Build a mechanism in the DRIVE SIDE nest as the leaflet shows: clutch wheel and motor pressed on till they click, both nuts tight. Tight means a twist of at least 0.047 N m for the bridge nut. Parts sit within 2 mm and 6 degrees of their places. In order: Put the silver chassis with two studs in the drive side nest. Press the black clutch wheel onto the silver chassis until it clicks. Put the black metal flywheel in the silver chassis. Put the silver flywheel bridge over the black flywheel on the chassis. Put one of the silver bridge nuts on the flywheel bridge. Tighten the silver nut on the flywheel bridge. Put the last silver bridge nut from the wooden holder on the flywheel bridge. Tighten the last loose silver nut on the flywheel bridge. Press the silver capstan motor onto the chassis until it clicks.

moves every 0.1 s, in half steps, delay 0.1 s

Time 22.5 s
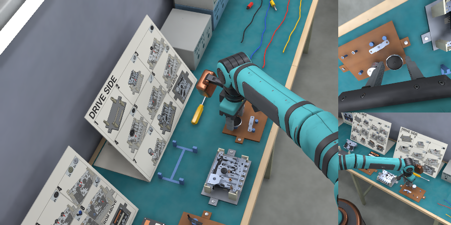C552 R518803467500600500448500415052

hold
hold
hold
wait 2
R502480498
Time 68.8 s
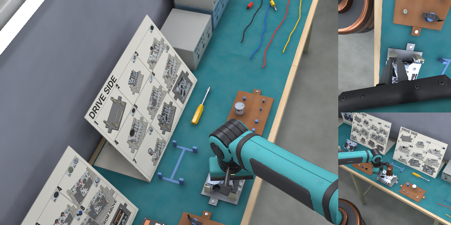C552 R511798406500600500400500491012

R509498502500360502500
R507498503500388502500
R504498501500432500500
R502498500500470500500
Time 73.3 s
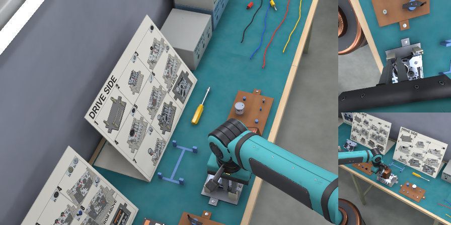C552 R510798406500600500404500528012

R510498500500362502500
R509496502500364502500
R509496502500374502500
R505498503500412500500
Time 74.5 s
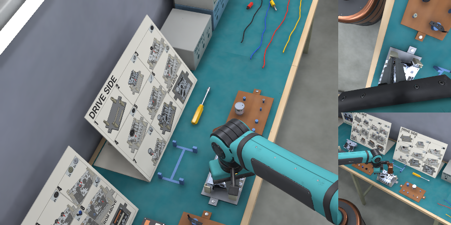C552 R511798406500600500401500490007

R492498502500638498500
R494498501500608498500
R496498501500564500500
hold
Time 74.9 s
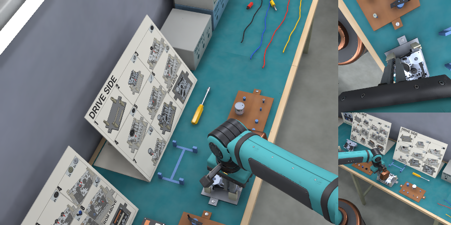C552 R509798406500600500421500561007

R500498498500508500500
hold
hold
hold
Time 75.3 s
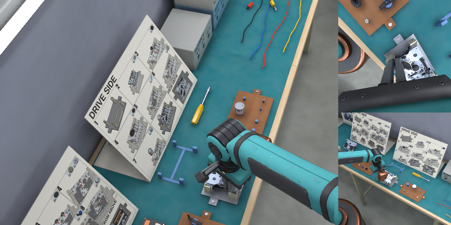C552 R509798407500600500429500571007

R503498497500456500505
R505498495500410500500
R509496494500376500500
R509496496500364500500
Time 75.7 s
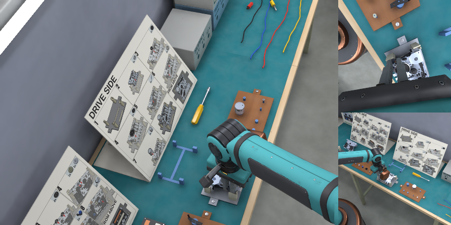C552 R510798406500600500412500548012

R512498497500362502500
R510498500500362502500
R511498502500362502500
R509496502500364500500
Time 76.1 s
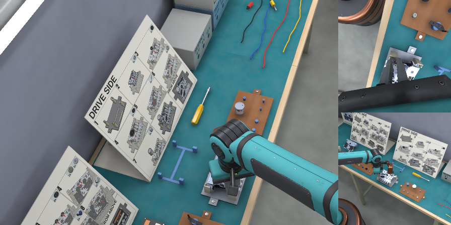C552 R511798406500600500404500472012

R507498503500388500500
R504498501500430500500
R502498500500490500495
R499498496500556500500
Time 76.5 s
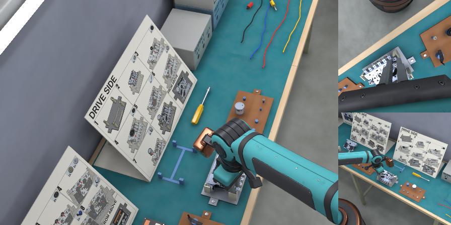C552 R512798407500600500435500424012

R495498495500602500500
R492498494500628500500
R493498495500636500500
R491498498500640500497
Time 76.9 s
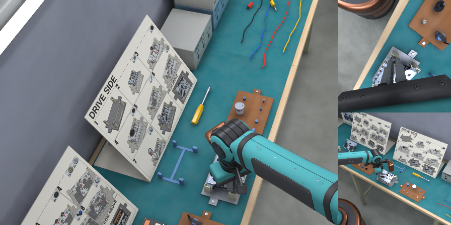C552 R511798406500600500405500468008

R492498500500640500500
R492498500500636500500
R494498501500628500500
R496498501500592500500
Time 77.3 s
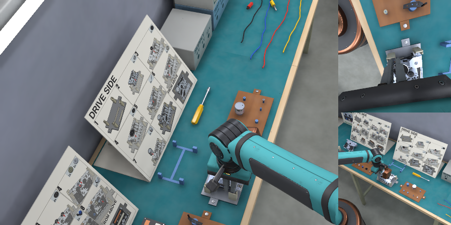C552 R510798406500600500410500545007

R498498500500544500505
R502496498500476500500
R505498497500418500500
R509498496500382500500
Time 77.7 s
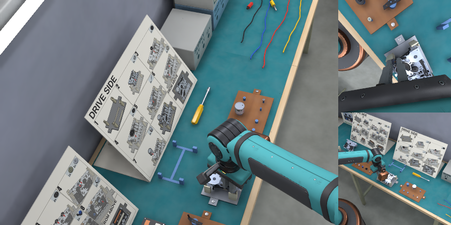C552 R509797406500600500416500555012

R509498496500366500500
R510498498502362500500
R510498498502360500500
R510498500500362502500
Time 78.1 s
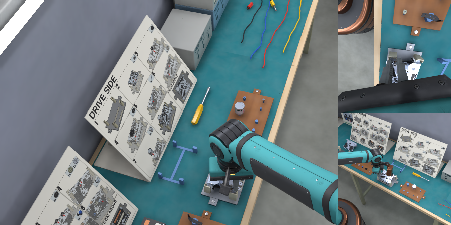C552 R511798406500600500400500491012

R509496502500364502500
R507496503500390502500
R504498501500430500500
R502498500500490500494
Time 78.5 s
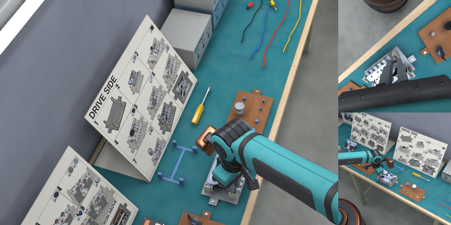C552 R512797407500600500431500428012

R499498496500554500500
R495498495500602500500
R492498494500628500500
R493498495500638500500
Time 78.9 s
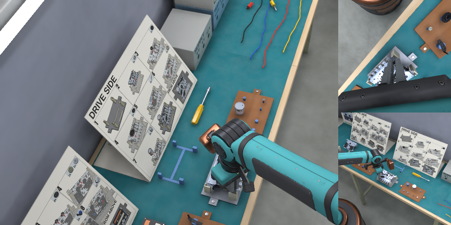C552 R511798406500600500409500459007

R493498497500640500500
R492498500500638500500
R492498502500636500500
R492498502500628500500
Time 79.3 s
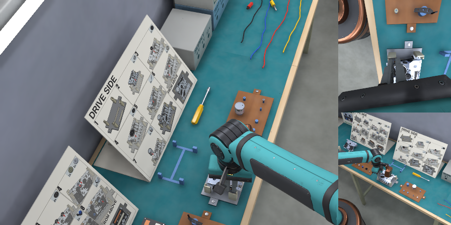C552 R510798406500600500407500536007

R496498501500592500500
R498498500500544500505
R502498498500476500500
R505498497500418500500
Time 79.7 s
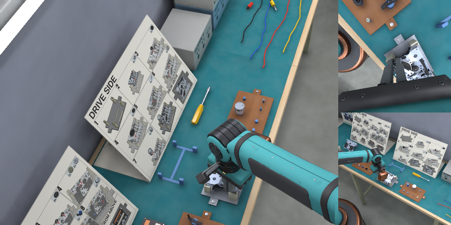C552 R509798407500600500426500568012

R509498494500382500500
R511496495500366500500
R510496498500362500500
R510498500500360500500
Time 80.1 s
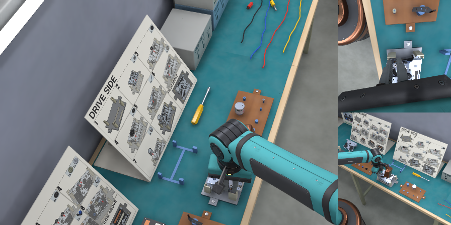C552 R511797406500600500400500501012

R509498502500360500500
R509498502500360500500
R507498503500388502500
R504498501500430502500
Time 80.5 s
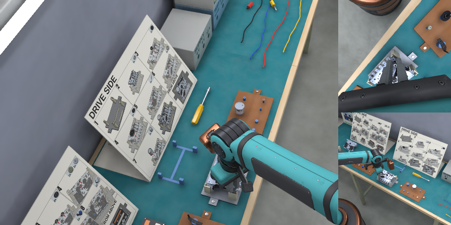C552 R512798407500600500423500437012

hold
hold
hold
hold
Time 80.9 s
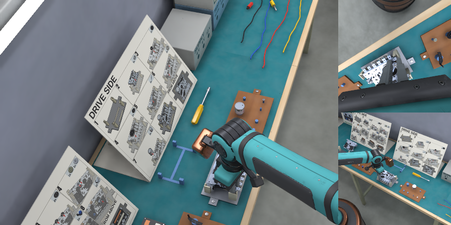C552 R512798407500600500438500422012

R499498496500546500495
R497498495500590500500
R495498495500624500500
R493498495500636500500
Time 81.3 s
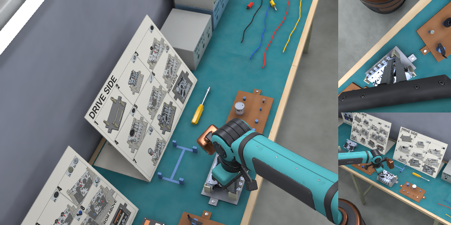C552 R512798406500600500418500443008

R493498497500638498500
R491498498500638498497
R492498500500638498500
R492498502500636500500
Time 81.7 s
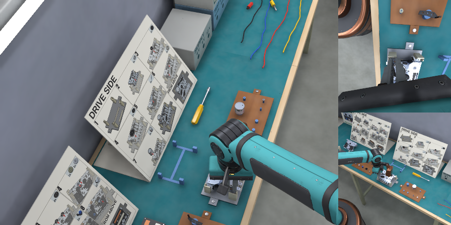C552 R510798406500600500404500527007

R494498501500612500500
R498496500500570500500
R502498498500510500505
R505498497500446500500
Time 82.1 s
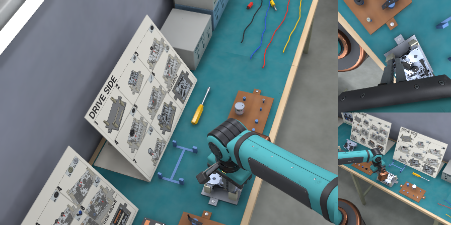C552 R509798407500600500426500568011

R507498494500398500500
R507498496500372500500
R509498496500362500500
R510496498500360500500
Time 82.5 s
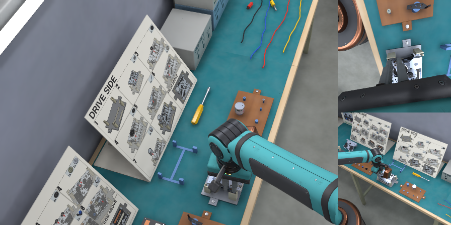C552 R510798406500600500401500511012

R510496500500360502500
R509498502500360502500
R509498504500370502500
R507498503500408502500
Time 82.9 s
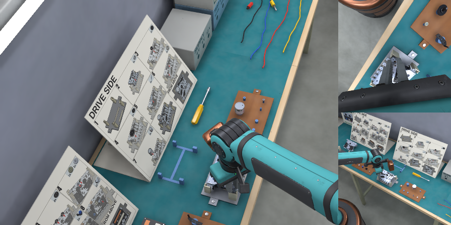C552 R512798407500600500422500437012

hold
hold
hold
hold
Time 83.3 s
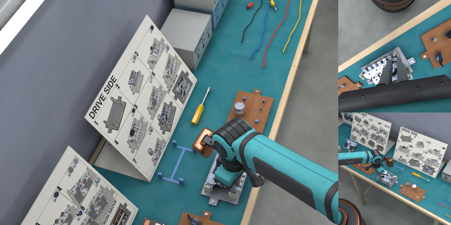C552 R512798407499600500437499422012

R500498498502500500488
hold
hold
R502498498500500500500
hold
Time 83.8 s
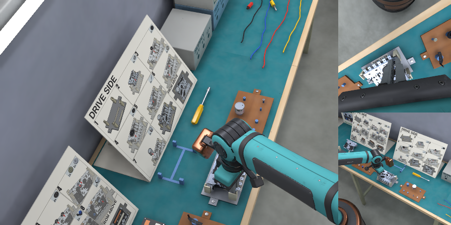C552 R512798407500600500437500422006

R500498498500518500500
R500498498500542500500
R497498497500566500500
R497498497500578500500
R497498495500582500500
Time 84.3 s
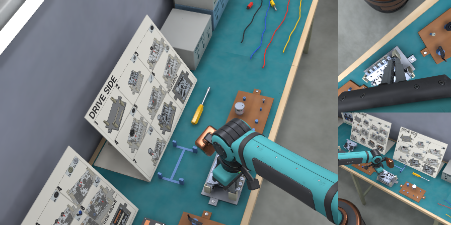C552 R512798407500600500421500439006

R495498497500584500500
R495498497500584500500
R495498497500584500500
R496498499500568500500
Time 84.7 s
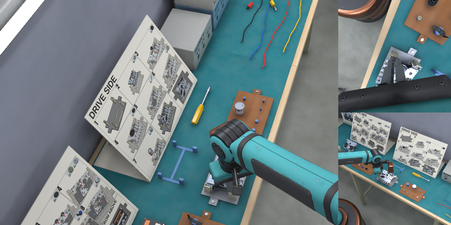C552 R511798406500600500403500476006

R498498500500542500500
hold
hold
hold
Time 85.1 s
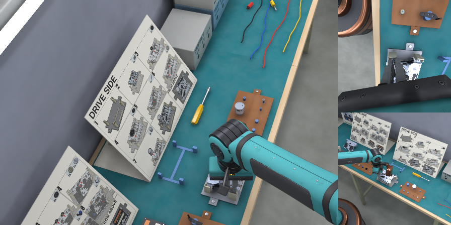C552 R510798406500600500400500506007

hold
R501498506502500500508
hold
hold
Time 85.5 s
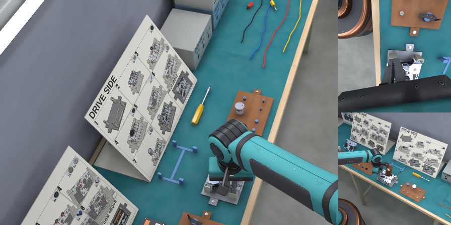C552 R510797405500600499400500507012

hold
hold
hold
R504498499500472502500
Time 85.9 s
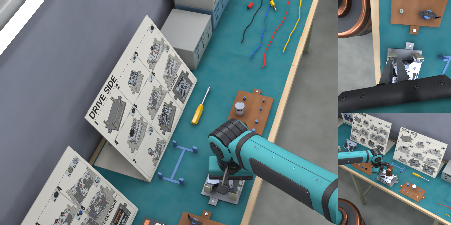C552 R510797406500600500400500507012

R504498501500444502500
R507498503500424500500
R504498501502422500500
R504498501500442500500
